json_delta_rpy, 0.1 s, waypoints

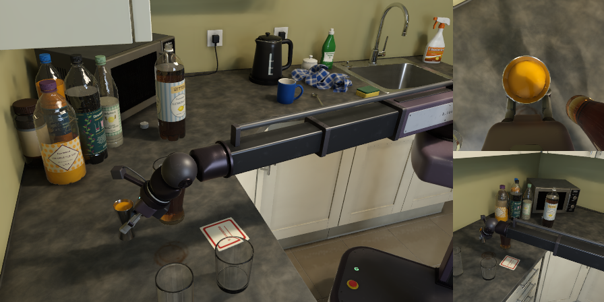R 712 811 74, 58 24 -78, 38 -92 -1, 23. Camera 237 1314 648, 37 -79 -50, -90 -44 3

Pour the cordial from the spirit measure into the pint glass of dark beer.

{"arm": {"position": {"x": 0.0, "y": 0.0, "z": 38.9}, "rotation": {"roll": -0.1, "pitch": 0.4, "yaw": -0.1}, "grip": 0.00}}
